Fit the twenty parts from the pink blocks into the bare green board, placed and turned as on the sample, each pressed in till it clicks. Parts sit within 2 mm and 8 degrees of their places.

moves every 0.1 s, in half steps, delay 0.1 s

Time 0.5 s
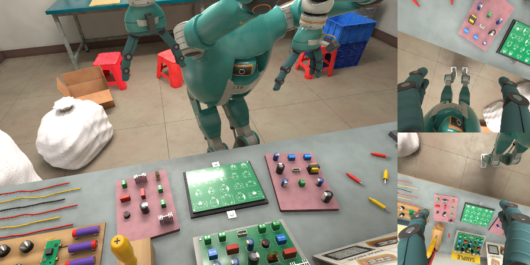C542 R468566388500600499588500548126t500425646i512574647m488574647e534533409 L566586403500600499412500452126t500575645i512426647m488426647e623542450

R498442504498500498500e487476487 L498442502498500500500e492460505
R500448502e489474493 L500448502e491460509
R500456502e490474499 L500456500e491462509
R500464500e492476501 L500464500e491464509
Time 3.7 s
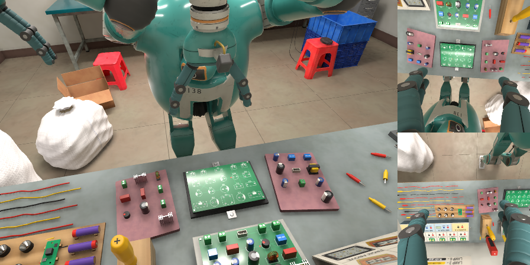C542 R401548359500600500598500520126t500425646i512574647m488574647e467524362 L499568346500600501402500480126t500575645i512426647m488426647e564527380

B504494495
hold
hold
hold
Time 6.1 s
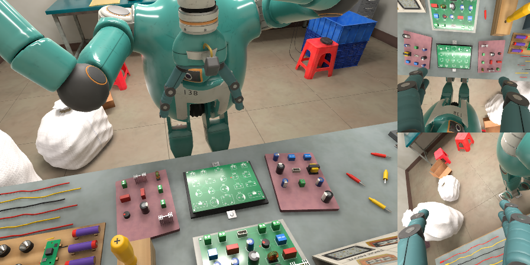C542 R386544395485571569587543475126t500425646i512574647m488574647e437563349 L497568345499600500402499480126t500575645i512426647m488426647e562527378

R533464543544536528500e433582513
R544464532544538530500e430582520
R551466520544540532500e425578530
R559470509544540532500e425576538
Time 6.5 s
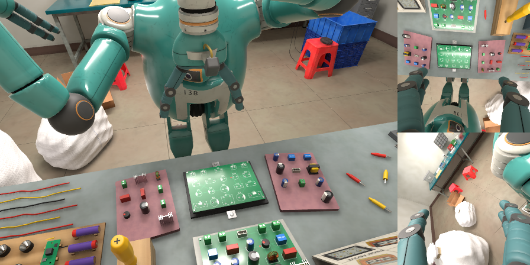C542 R396535403495542591566570471126t500425646i512574647m488574647e422581354 L497568345499600500402499480126t500575645i512426647m488426647e562527378

R568478498543538534500e424572544
R575488488541538535500e424568552
R578502478541538537500e423560558
R577516470541538539500e424554566
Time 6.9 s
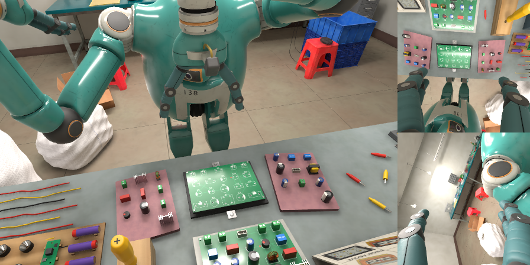C542 R412531402515512598536592483126t500425646i512574647m488574647e405595365 L497568345499600500402499480126t500575645i512426647m488426647e562527378

R579532464539538543500e424546570
R583550463536540553500e422532574
R593572463530546573500e416512573
R595588468520552594500e417482561
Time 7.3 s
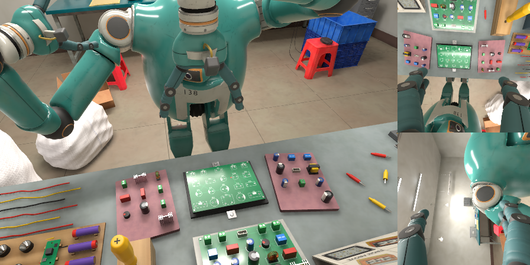C542 R432542393543499590492600505126t500425646i512574647m488574647e388603380 L497568345499600500402499480126t500575645i512426647m488426647e562527378

R581596470511554605500e424458544
R561598469506554605500e435444533
R539598465502556600500e444438526
R517592461498556594500e450436522
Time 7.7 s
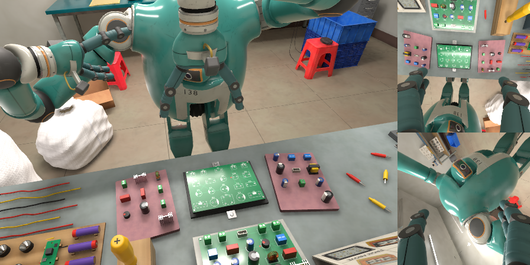C542 R447564386563537569431566528126t500425646i512574647m488574647e374592388 L497568345499600500402499480126t500575645i512426647m488426647e562527378

R497590458497556588500e456436523
R484582455494556580500e462436523
R470576455492554574500e468440521
R461566459491552565500e474444520
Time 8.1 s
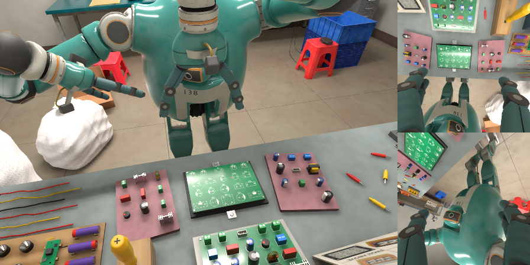C542 R444584375551575542423520560126t500425646i512574647m488574647e366579393 L497568345499600500402499480126t500575645i512426647m488426647e562527378

R455554460487548559500e476446520
R451544462486544553500e483448517
R451536466484540547500e487454515
R452526468485536541500
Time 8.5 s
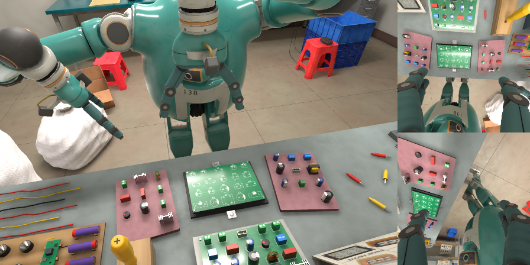C542 R433595366527594519445499583126t500425646i512574647m488574647e362567397 L497568345499600500402499480126t500575645i512426647m488426647e562527378

R456520472485530535500
R460514477486526529500
R465510481486522523500
R471506486488518519500
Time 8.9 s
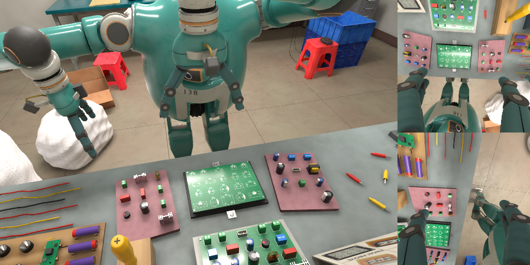C542 R424599360508600505464498593126t500425646i512574647m488574647e360560399 L497568345499600500402499480126t500575645i512426647m488426647e562527378

R479502490491512515500
R485502493495508510500
R492500495498504504500
R496500498498502502500
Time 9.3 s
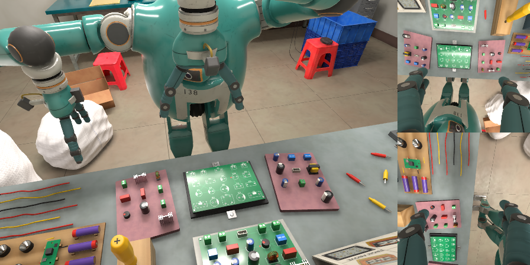C542 R420599358500600501471500596126t500425646i512574647m488574647e360557400 L497568345499600500402499480126t500575645i512426647m488426647e562527378

R500500500
hold
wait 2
Rt500501500i500499500m500499500 L500502500t500499500i500501500m500501500
Rt500509500i500491500m500491500e500490502 L500508500t500491500i500509500m500509500
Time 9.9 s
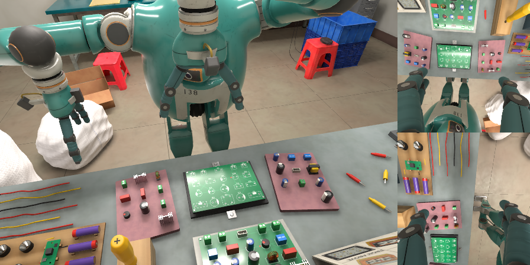C542 R420599358500600500471500596126t500425646i512574647m488574647e360557400 L497568345499600500402499480126t500575645i512426647m488426647e562527378

Rt500512500i500488500m500488500e500482504 L502516500500498500500t500488500i500512500m500512500
R506500500t500511499i500489499m500489499e502476502 L516532503500492500500t500489500i500511500m500511500
R514500499t500508499i500490499m500490499e504480494 L533546509500482500500t500492500i500511500m500511500
R528502498t500506500i500489500m500489500 L565562517500464500500t500494500i500511500m500511500
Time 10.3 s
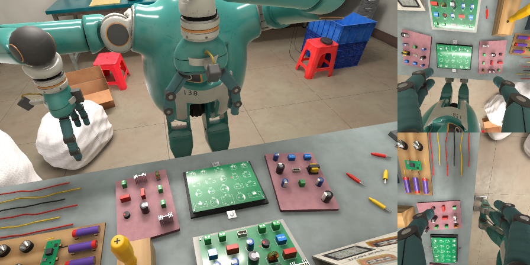C542 R421599358500600500471500596105t500438645i512560647m488560647e360553400 L499573346499600500403499476106t500562646i512439647m488439647e567530378

R538504497t500506500i500488500m500488500 L592574524500448500500t500494500i500511500m500511500
R546504498t500506500i500487500m500487500 L610572529500440500500t500494500i500511500m500511500
R550512498t500507500i500488500m500488500e526526450 L620576532502434500500t500493500i500511500m500511500
R552520498t500508500i500488500m500488500e528520452 L622578534502432500500t500492500i500511500m500511500
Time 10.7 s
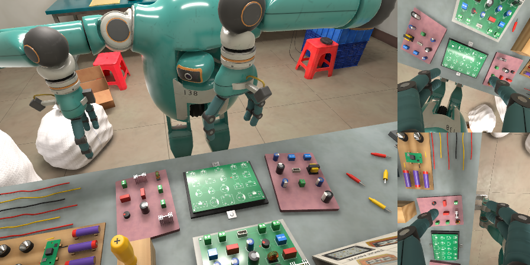C542 R430600358500600500471500596083t500446646i512546646m488546646e365558390 L520589351499600500420499440085t500555646i512453647m488453647e591538385

R552530498t500509500i500488500m500488500e530518454 L622578534500432500500t500492500i500512500m500512500
R550546498t500509500i500488500m500488500e532526456 L620584534502432498500t500491500i500512500m500512500
R550556496t500509500i500488500m500488500e531540460 L620584532502432498500t500491500i500512500m500512500
R546562498t500509500i500488500m500488500 L612576529500436500500t500491500i500512500m500512500
